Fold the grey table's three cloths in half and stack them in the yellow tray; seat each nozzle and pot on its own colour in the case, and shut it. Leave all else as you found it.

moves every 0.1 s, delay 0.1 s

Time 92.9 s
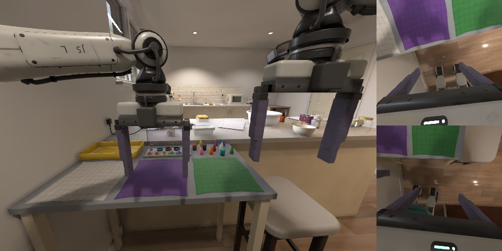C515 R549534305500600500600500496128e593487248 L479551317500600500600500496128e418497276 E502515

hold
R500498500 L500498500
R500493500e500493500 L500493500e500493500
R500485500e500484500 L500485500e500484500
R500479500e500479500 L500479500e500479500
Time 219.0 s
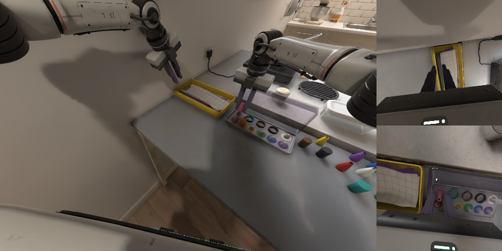C548 R559598361500600501576500435024e578528288 L486574386526590535559457568020e421509305 E510548

R500505500
R500505500
R500506500
R500506500
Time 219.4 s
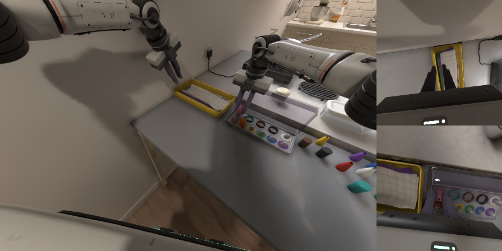C548 R559601361501600501576500435024e578529288 L486574386526590535559457568020e421509305 E510548

R500506500
R501505501
R501505501
R500504501
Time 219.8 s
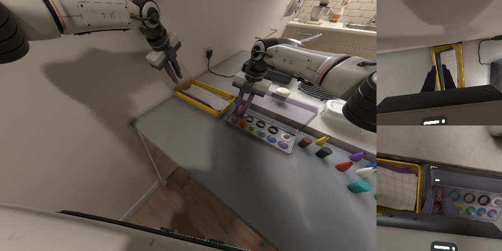C548 R559603361500600500576500435024e578530288 L486574386526590535559457568020e421509305 E510548

R500504501
R500503501
R501504501
hold
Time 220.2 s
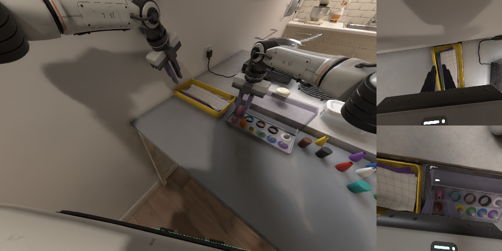C548 R559603361500600500576500435024e578531288 L486574386526590535559457568020e421509305 E510548

R501504501
hold
hold
hold
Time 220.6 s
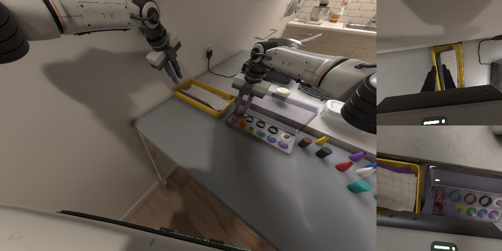C548 R559604361500600500576500435024e578531288 L486574386526590535559457568020e421509305 E510548

R500501500
hold
hold
hold
R500500500
hold
hold
hold
R500500500500500500507
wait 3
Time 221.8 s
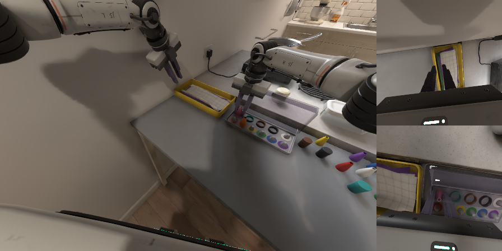C548 R559604360500600501576500435024e578531288 L486574386526590535559457568020e421509305 E510548

hold
hold
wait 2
R499499501
R499496502
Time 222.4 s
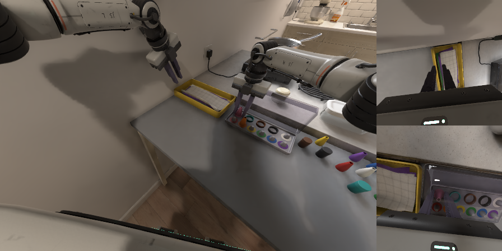C548 R560604360501600500576500435031e578531288 L486574386526590535559457568020e421509305 E510548

R499490502500499501500
R500484501
R501481499
R504480497
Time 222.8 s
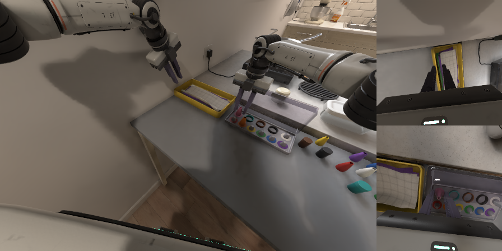C548 R560598361500600500577500436031e578528288 L486574386526590535559457568020e421509305 E510548

R508481493
R513483487
R520487481
R525492476
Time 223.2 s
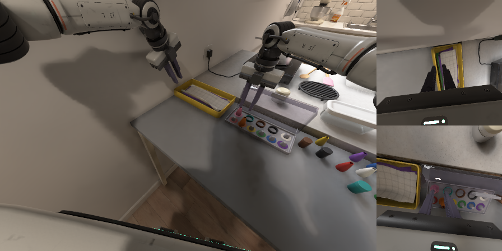C548 R565590355500600501577500436031e588523283 L486574386526590535559457568020e421509305 E510548

R529497472
R532499470499500501503
R533500469
R533500469499500500500
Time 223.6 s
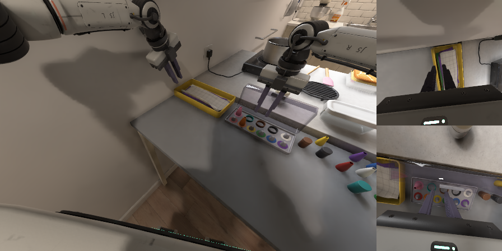C548 R578590343499600501577501436035e605521272 L486574386526590535559457568020e421509305 E510548

R532500469
R532500468
R533500468e526499468
R533500469e523498467
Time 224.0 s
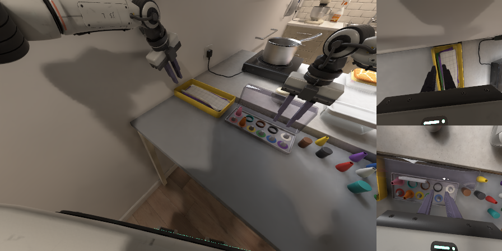C548 R593590329500600501577501436034e619521258 L486574386526590535559457568020e421509305 E510548

R533501469
R533501469499500500503
R533500469
R532500469
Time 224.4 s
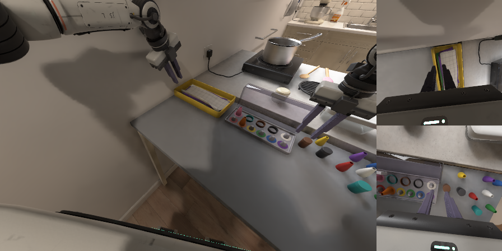C548 R607590316499600500577501436034e627523243 L486574386526590535559457568020e421509305 E510548

R532500469
R532500469
R530502471
R528505474
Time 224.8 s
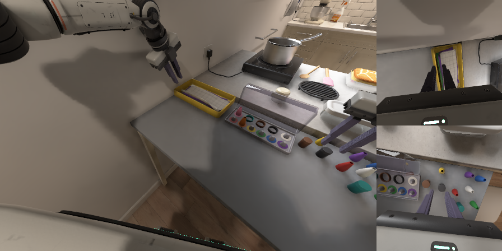C548 R621590302499600500577501436037e633527228 L486574386526590535559457568020e421509305 E510548

R522507479
R517508484
R511507490
R506505494
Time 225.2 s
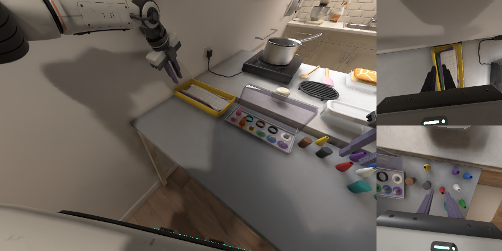C548 R629593295499600500577501436037e634530220 L486574386526590535559457568020e421509305 E510548

hold
hold
R500500500
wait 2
R501502500
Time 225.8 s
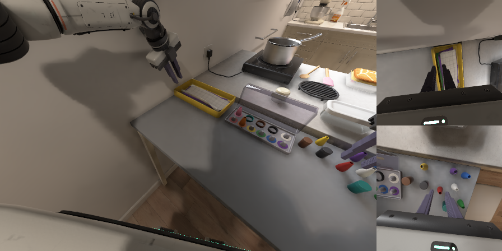C548 R629594294500600500577500436037e634530219 L486574386526590535559457568020e421509305 E510548

R501504500
R502508499
R502512499
R501516499500500499500
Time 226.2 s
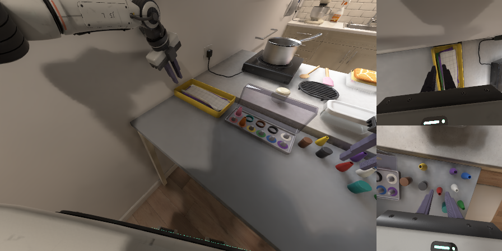C548 R630597294500600500577500436037e634531219 L486574386526590535559457568020e421509305 E510548

R500517500
R500516500
R500514500
R500510500
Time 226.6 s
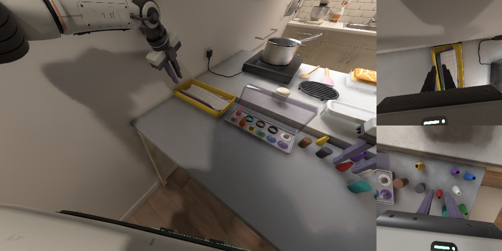C548 R630604294500600500577499436037e634532219 L486574386526590535559457568020e421509305 E510548

R500506500
hold
hold
R500500500500500500497
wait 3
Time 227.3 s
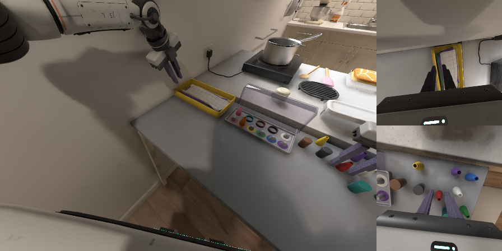C548 R630606294500600500577499436037e634533219 L486574386526590535559457568020e421509305 E510548

hold
R500500501500500500497
hold
R500500500500500500497
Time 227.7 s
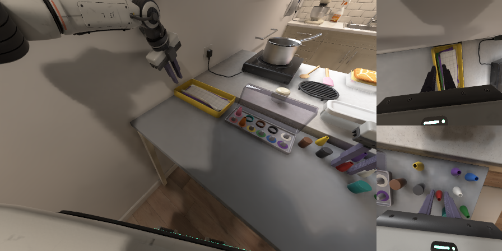C548 R630606294500600500577499436031e634533220 L486574386526590535559457568020e421509305 E510548

hold
R500500500501500500497
R500500500
R500500500500500500497
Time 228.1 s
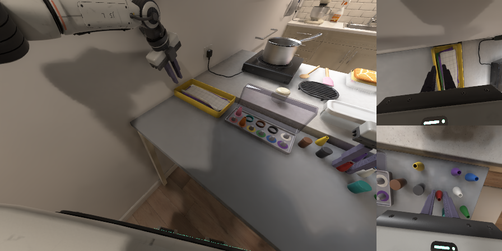C548 R630606294500600500577500436025e634533219 L486574386526590535559457568020e421509305 E510548

hold
R500500500500500500497
hold
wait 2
R500497500
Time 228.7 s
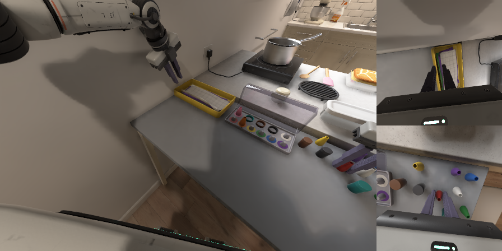C548 R630606294500600500577500436024e634533219 L486574386526590535559457568020e421509305 E510548

R500494500
R500489500
R500484500
R499480501499500501500
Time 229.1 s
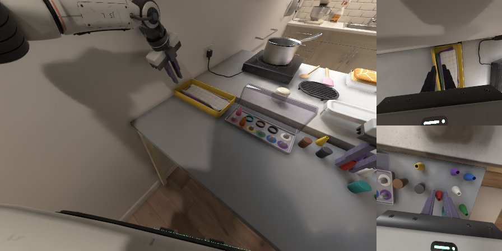C548 R630601294500600501577500436024e634532219 L486574386526590535559457568020e421509305 E510548

R497479502e499492504
R493479505
R489480508
R483485512
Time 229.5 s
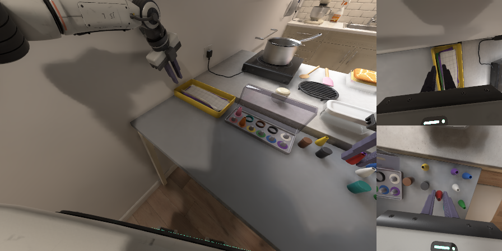C548 R627592296500600500577500436024e634529222 L486574386526590535559457568020e421509305 E510548

R477490516
R472494521
R468497524
R466500524e491489529
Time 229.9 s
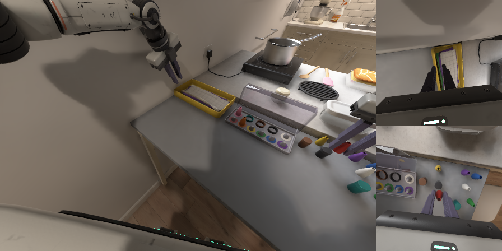C548 R616589305500600499577500436024e632526232 L486574386525590535559457568020e421509305 E510548

R466500525
R465499525
R465500525
R465500525
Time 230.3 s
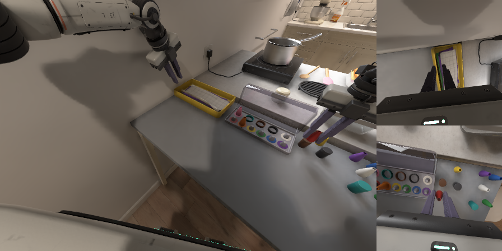C548 R600589315500600499577500436024e626522245 L486574386525590535559457568020e421509305 E510548

R466500525
R466500525
R466500526e478492529
R465500525e476493529
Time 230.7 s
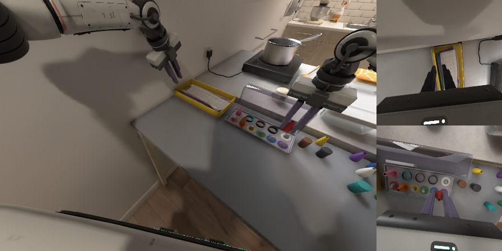C548 R585589326500600499577500436024e617519259 L486574386525590535559457568020e421509305 E510548

R465499525
R466500525
R466500525
R466500525
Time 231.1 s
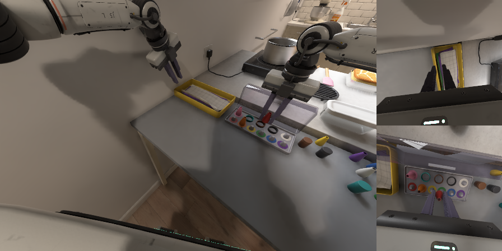C548 R570589337500600499577500436024e605519271 L486574386525590535559457568020e421509305 E510548

R466501524
R469503523
R472506521
R478508517
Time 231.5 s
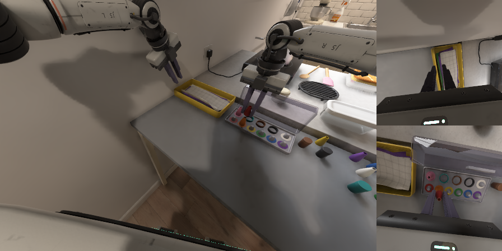C548 R556590347500600499577500436024e591521281 L486574386525590535559457568020e421509305 E510548

R484508512
R490507508
R494505505
R497503502501500500500
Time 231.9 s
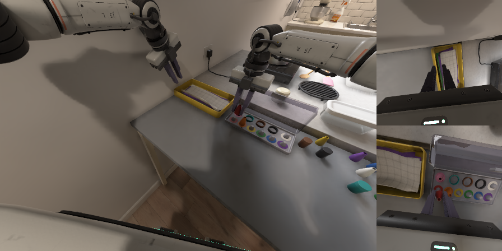C548 R551593351500600499577500436024e585523284 L486574386525590535559457568020e421509305 E510548

hold
hold
hold
R500501500
R500503501
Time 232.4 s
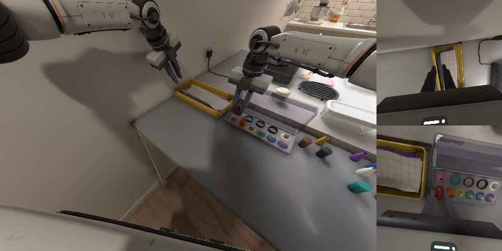C548 R551593351500600500577500436024e585523284 L486574386526590535559457568020e421509305 E510548

R499505501
R499506501
R499506501
R500505500
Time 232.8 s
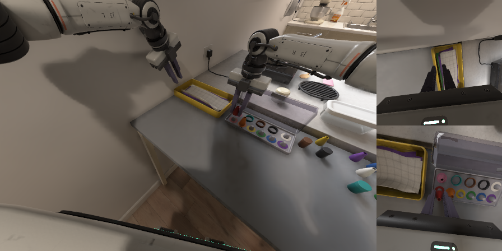C548 R551596352500600500577500436024e585524285 L486574386526590535559457568020e421509305 E510548

R500505500
R500506500
R500506500
R500506500
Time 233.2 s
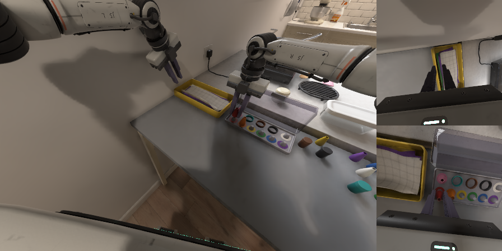C548 R551598352500600500577500436024e585526285 L486574386526590535559457568020e421509305 E510548

R500506500
R500505500
R500505500
R500506500
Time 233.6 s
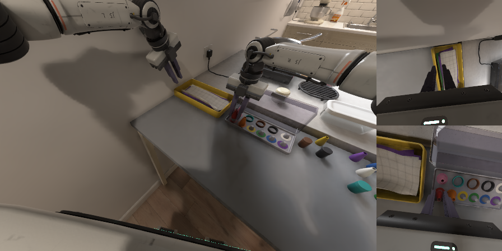C548 R551600352500600500577500436024e585527285 L486574386526590535559457568020e421509305 E510548

R500506500
R500506501
R500506501
R499506501
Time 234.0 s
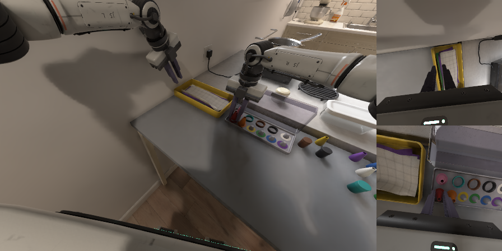C548 R551603352500600500577500436024e585528285 L486574386526590535559457568020e421509305 E510548

R499504501
hold
R499502501
hold
hold
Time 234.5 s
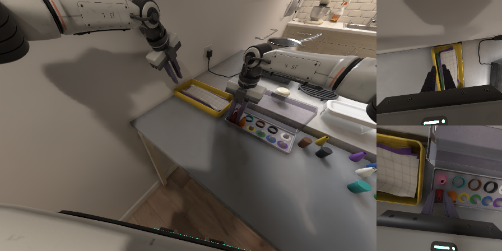C548 R551604351500600500577500436024e585528285 L486574386526590535559457568020e421509305 E510548

R500500500500500500500
hold
hold
hold
R500500501500500500504
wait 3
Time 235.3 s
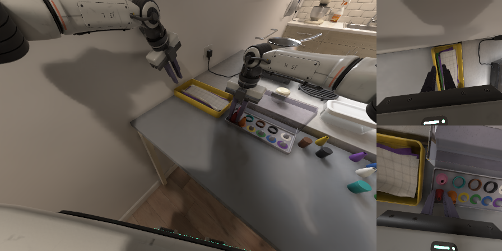C548 R551604351500600500577500436024e585528285 L486574386526590535559457568020e421509305 E510548

hold
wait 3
R499499501
R499497501
R499491501
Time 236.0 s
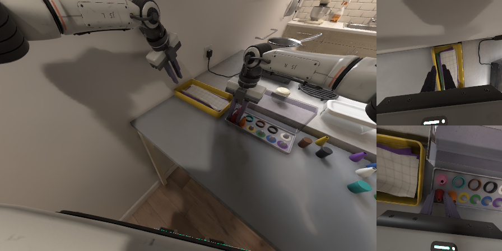C548 R551603352500600500577500436028e585528285 L486574386526590535559457568020e421509305 E510548

R499485500
R500481499501500500500
R503480498
R507480496
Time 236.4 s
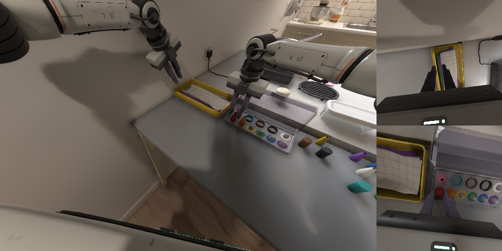C548 R551596351500600501577500436028e586524284 L486574386526590535559457568020e421509305 E510548

R511482493
R518487488
R525492484500500500503
R531495480
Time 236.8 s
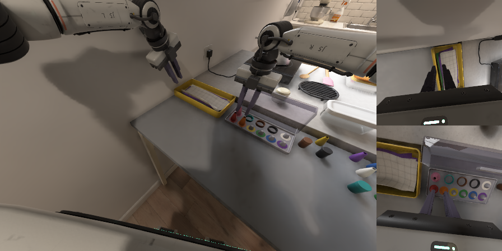C548 R559590347500600501577501436028e594521280 L486574386526590535559457568020e421509305 E510548

R535498478
R537500477
R537500477
R537500476
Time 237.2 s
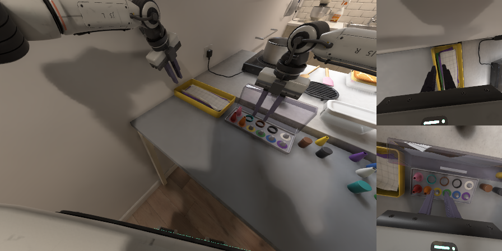C548 R574589337500600502577501436031e609521269 L486574386526590535559457568020e421509305 E510548

R537501476499500500503e525499474
R537501477
R536500477
R537500476
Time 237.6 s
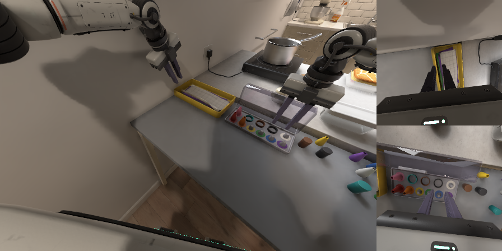C548 R590589327500600501577501436034e620521257 L486574386526590535559457568020e421509305 E510548

R537500477499500500503
R537500478
R537500480
R537500486
